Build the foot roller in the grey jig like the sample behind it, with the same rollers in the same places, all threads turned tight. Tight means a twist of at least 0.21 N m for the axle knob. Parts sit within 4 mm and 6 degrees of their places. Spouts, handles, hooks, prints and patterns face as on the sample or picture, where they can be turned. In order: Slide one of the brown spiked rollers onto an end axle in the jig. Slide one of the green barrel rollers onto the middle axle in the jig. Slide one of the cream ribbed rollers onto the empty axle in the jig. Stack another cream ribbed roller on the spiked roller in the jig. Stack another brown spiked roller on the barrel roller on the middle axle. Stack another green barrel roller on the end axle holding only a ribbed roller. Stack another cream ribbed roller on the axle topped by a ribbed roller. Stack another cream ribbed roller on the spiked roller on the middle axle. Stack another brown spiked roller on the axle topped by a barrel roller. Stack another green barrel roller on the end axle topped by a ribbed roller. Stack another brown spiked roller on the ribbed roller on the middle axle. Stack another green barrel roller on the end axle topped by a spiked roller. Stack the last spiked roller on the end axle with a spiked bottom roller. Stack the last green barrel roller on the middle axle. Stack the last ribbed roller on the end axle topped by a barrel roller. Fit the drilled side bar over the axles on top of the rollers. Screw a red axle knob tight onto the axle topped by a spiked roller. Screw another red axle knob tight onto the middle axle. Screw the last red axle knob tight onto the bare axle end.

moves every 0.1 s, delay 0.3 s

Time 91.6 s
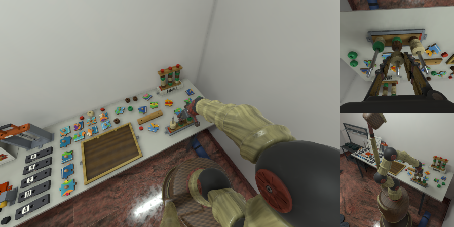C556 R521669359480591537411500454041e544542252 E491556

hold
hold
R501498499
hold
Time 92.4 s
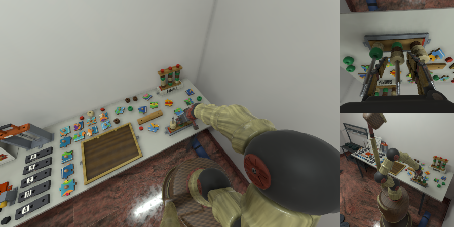C556 R521677358480591537411500454061e544544257 E491556

R501452499
R500446500
R493447506
R484455512500498500500
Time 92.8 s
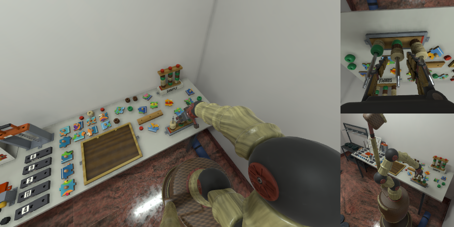C556 R521671358480591537411500454061e544543252 E491556

R471477520500493500500
R461498527500489500500
R455511530500487500500
R454514531500487501500
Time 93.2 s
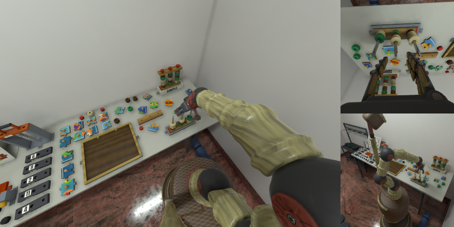C556 R518651361480591537412500453061e545538245 E491556

R454514530500488501500
R454514530501489501500
R453514530501488501500
R454515530501488502500
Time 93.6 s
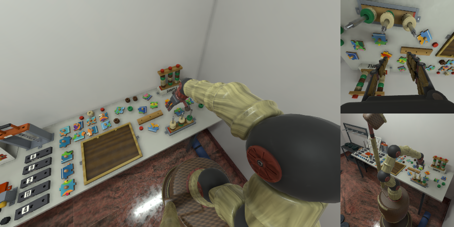C556 R501653373475591533421500439061e542539262 E491556

R454515531501489502500
R454515531501489501500
R454514531501488501500
R454514530501488501500
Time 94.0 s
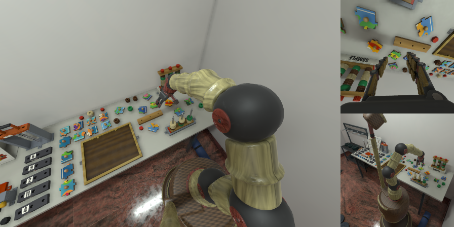C556 R481659385470591528432500427061e534543282 E491556

R454514530501489502500
R454514531501489502500
R454515531501488501500
R454514531501488501500
